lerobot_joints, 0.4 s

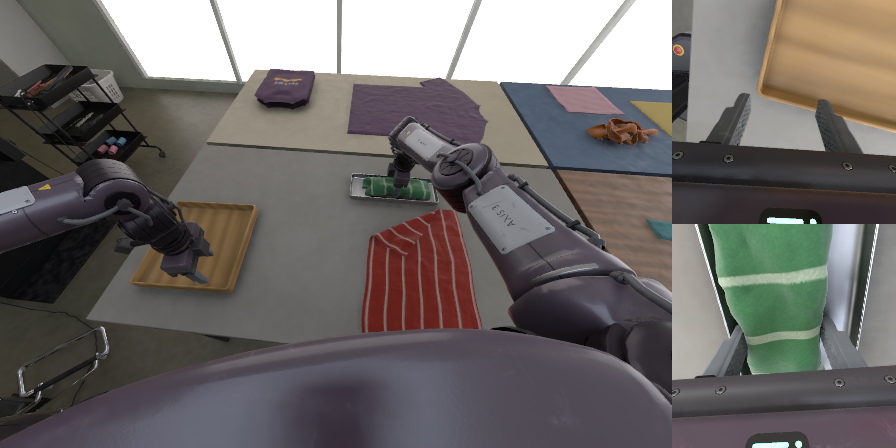R joints 79 11 -135 17 -51 34 41, 687 -317 822, 14 -3 -99, -96 24 -14, 68. L joints 103 66 -117 118 -75 -2 50, 398 289 923, 0 0 -100, 100 -1 0, 64. Torso joints 760. Base. Head -8 56. Camera 127 -9 1458, 55 -8 -83, -14 -99 0
{"right_j1.pos": 78.9, "right_j2.pos": 10.8, "right_j3.pos": -134.5, "right_j4.pos": 17.4, "right_j5.pos": -51.5, "right_j6.pos": 33.8, "right_j7.pos": 40.8, "right_grip.pos": 62, "left_j1.pos": 103.4, "left_j2.pos": 65.7, "left_j3.pos": -116.6, "left_j4.pos": 117.9, "left_j5.pos": -74.8, "left_j6.pos": -1.8, "left_j7.pos": 50.3, "left_grip.pos": 58, "t1.pos": 759.6, "forward.pos": 0.0, "left.pos": 0.0, "turn_left.pos": 0.0, "pan.pos": -8.0, "tilt.pos": 56.1}

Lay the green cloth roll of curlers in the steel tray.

{"right_j1.pos": 83.6, "right_j2.pos": 15.9, "right_j3.pos": -127.7, "right_j4.pos": 26.9, "right_j5.pos": -55.9, "right_j6.pos": 26.4, "right_j7.pos": 38.3, "right_grip.pos": 67, "left_j1.pos": 107.7, "left_j2.pos": 57.0, "left_j3.pos": -117.2, "left_j4.pos": 118.7, "left_j5.pos": -74.8, "left_j6.pos": 2.6, "left_j7.pos": 59.4, "left_grip.pos": 40, "t1.pos": 759.5, "forward.pos": 0.0, "left.pos": 0.1, "turn_left.pos": 0.0, "pan.pos": -8.0, "tilt.pos": 56.1}
